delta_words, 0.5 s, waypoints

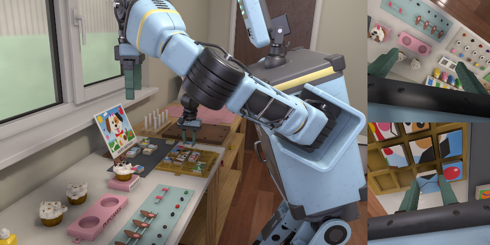R 38 556 1450, 0 100 0, -96 0 29, 36. L -128 168 816, 0 100 0, -1 0 -100, 110. Base. Camera 605, 1 30 95, 100 -2 0

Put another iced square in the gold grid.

R down 17 near 2 tipaway 0 close 2 L tipaway 0 B500500500
